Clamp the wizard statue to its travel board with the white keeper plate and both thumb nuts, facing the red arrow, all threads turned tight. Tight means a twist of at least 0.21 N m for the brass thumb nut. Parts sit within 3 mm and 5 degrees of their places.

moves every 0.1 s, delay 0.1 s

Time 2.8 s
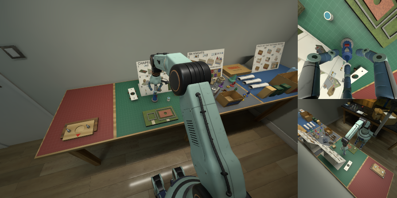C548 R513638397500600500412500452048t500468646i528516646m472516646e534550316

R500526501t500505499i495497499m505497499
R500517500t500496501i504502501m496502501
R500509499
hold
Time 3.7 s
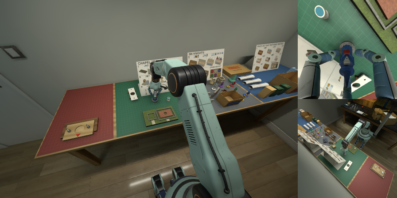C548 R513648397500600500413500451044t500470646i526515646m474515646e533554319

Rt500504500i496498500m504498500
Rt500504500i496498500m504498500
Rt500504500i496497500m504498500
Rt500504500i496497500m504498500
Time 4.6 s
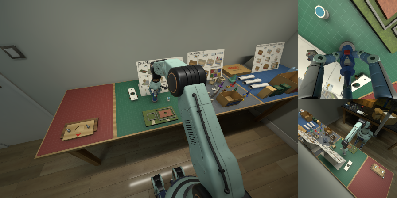C548 R513648397500600500413500451025t500478647i518510647m483510647e533554319

Rt500511496i488493494m511494494
Rt500513495i485492493m512493492
Rt500511496m512493493
hold
Ri487492494
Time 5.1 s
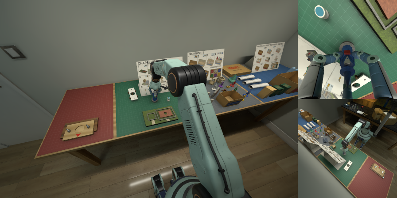C548 R513648397500600500413500451022t500480646i516510646m484509646e533554319

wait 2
R500492500
R500482500
R500467501
R500454500t500511495i486491492m513493493
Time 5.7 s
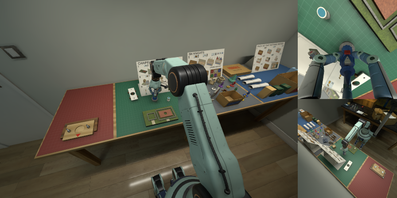C548 R513644397500600500413500451022t500480646i516510646m484509646e533553318

R500449500t500512495i484490491m515492492
R500451500t500514494i483489490m517491491
R500463500i482489489m517490490
R500477500
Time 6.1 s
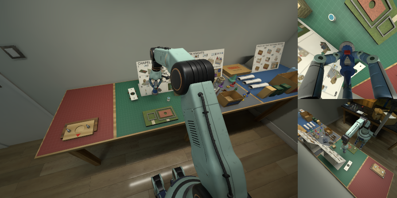C548 R513624398500600500413500452022t500480646i516510646m485509646e534547314

R500489501
hold
hold
hold
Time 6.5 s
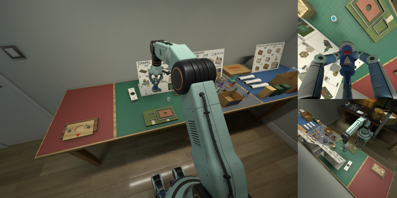C548 R513617398500600500413500451021t500480646i516510646m484509646e534547314

B500500501
B502503508
B507507520
B512512535
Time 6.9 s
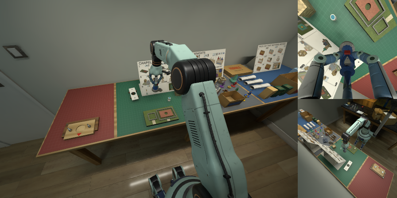C548 R513617398500600500413500451021t500480646i516510646m484509646e535547314

B515517548
Rt500514493m517491490 B518521559
B520523567
B521524569
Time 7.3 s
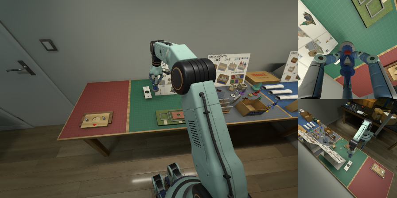C548 R513617398500600500413500451021t500481646i516510646m484509646e537547314

B522525571
B521525570
B519522564
B516519555
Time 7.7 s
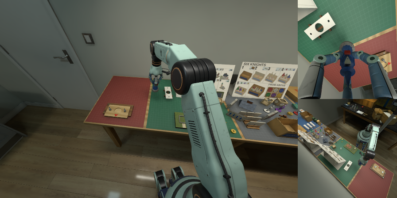C548 R513618397500600500413500451021t500481646i516510646m485509646e538547313

B513515542
B509510529
B505505515
R502499499500500501500
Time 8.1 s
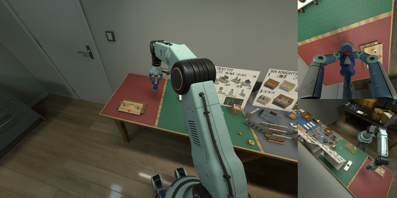C548 R513618398501600500413500452021t500481646i516510646m485509646e536547314

hold
Ri482489489m517492491
hold
hold
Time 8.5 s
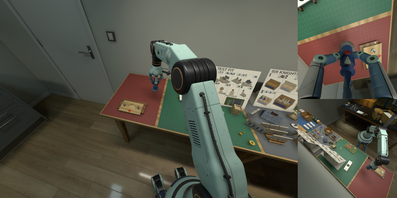C548 R513617398500600500413500451021t500481646i516510646m485509646e535547314

hold
R500498500
R500493500
R499486499500501500500
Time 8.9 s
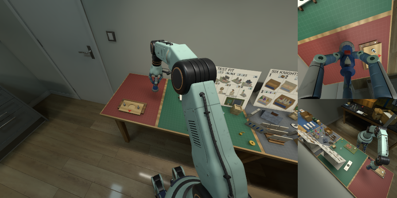C548 R513617398500600500413500451021t500481646i516510646m485510646e535547314

R494480497500504500500
R488478494500509500500
R480486490500515500500
R472496487499521500500
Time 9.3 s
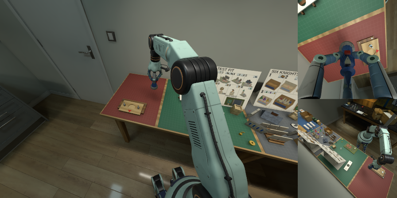C548 R510609396500600500408500461021t500481646i516510646m485510646e534545312

R462503482499528500500
R454507478499533500500
R451507476499536500500
R451508477499537500500
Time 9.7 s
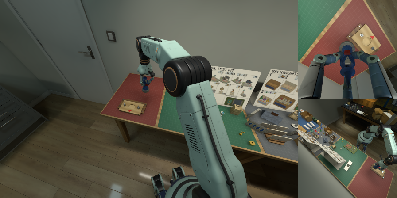C548 R492610387499600499400500504021t500481646i516510646m485510646e527543308

R453511477499536500500
R456515479499533500500
R464521483500527500500
R473528487500521500500
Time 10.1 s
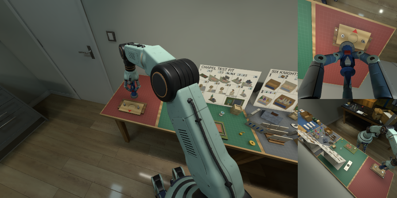C548 R472616377499600498415500553021t500481646i516510646m485510646e519544305

R483530491499514500500
R490532495499508500500
R496530498500503501500
R499526499
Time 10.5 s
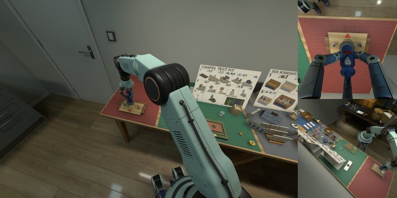C548 R465630374499600498427501568021t500481646i516510646m485510646e514547305

R500517500
R500508500
hold
R501500500
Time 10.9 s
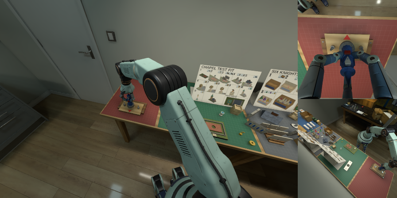C548 R465637374499600498427501568021t500481646i516510646m485510646e513549307

hold
R500500500
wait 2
R500504502
R501509503501501500500
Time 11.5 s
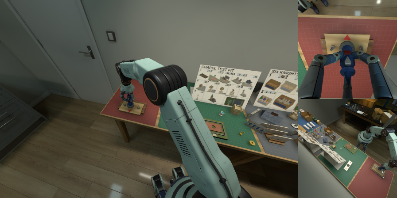C548 R465637374499600498427500568021t500481646i516510646m485510646e513549307

R501512504t499514493i481489488m517492491
R501512503500500501500
R500511502
R500509501
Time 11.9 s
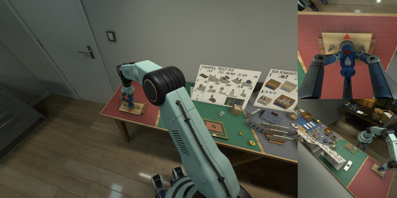C548 R465642375498600498427500569021t500481646i516510646m485510646e513551308

R500507500
R500506499
hold
R500501500
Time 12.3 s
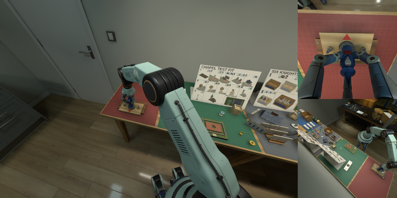C548 R465645375498600498427499569021t500481646i516510646m485510646e512552309

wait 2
Rt499507497i490494495m509496496
Rt500499500i499500500m501500500
Rt500498500i502501500m498501500
Rt500496500i503502500m496502500
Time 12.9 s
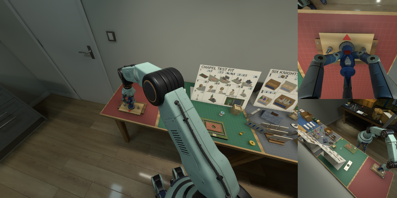C548 R465645375498600499427499569023t500480646i516511646m484510646e512552309

Rt500490500i509505500m490506500
Rt500488500i511506500m489506500
Rt500493500i508504500m492504500
hold
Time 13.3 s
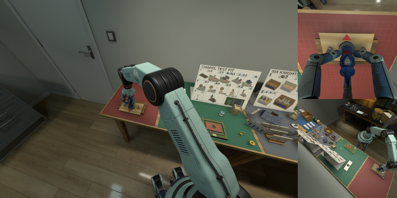C548 R465646375498600498427499569041t500470646i524515646m476515646e512553309

hold
Rt500500501
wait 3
R500492500t500488500i511506501m489506501
R500482500t500484500i514507501m486508501
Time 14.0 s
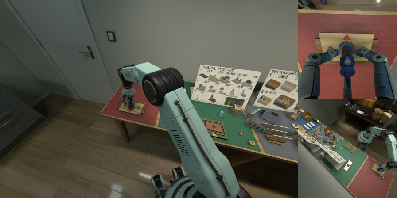C548 R465645375498600498427499569048t500468647i528517646m472516646e512553309

R500469500m488507500
R501459500
R504460501500501500500
R510469503500503500500
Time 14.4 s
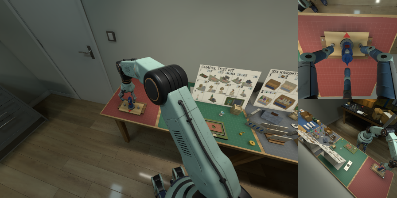C548 R465633375497600499427499569078t500452647i541523647m459524647e514548306

R521481505500505499500
R531492507500507499500i500501499
R542499510500511500500
R552502513500514499500
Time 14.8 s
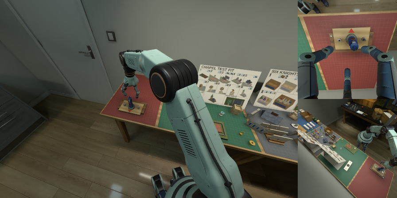C548 R474623378498600499432499574080t500452647i541524647m459524646e519543305

R557504513501514499500
R560505514501515499500
R560503514501515499500
R558503514500514499500
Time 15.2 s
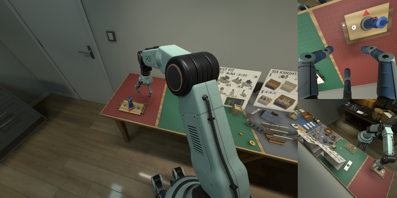C548 R499625384498600501450499587080t500452647i541524646m459524646e530539305

R559504514500515499500
R559504514501515499500
R558504513501515499500
R559504513501515499500
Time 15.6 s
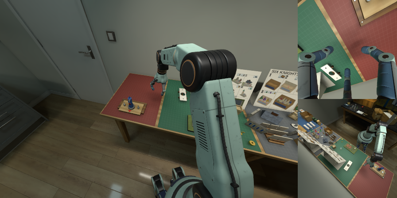C548 R525626390499600501471498596080t500452647i541524646m459524646e540538307

R559504514501515500500
R558504515501515500500
R558504514501514499500
R556504513501514499500
